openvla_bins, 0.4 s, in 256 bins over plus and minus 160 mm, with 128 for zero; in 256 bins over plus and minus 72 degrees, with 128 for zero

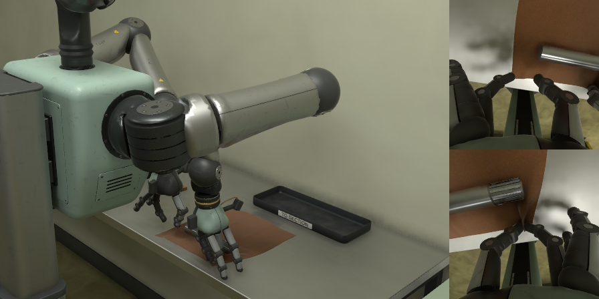R -31 262 1460, 6 92 39, 61 28 -74, 0, tips 0 -10 145, 23 78 145, 0 7 147, -23 78 145. L -145 184 1581, 6 91 41, 77 22 -60, 31, tips 0 26 145, 23 -100 131, 0 -23 146, -23 -102 129. Base. Camera 759, 1 -94 -34

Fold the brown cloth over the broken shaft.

128 128 128 128 128 128 0 128 128 128 128 128 128 128 128 128 128 128 128 128 143 127 128 128 128 64 128 128 128 128 128 128 128 128 128 128 128 128 128 128 128
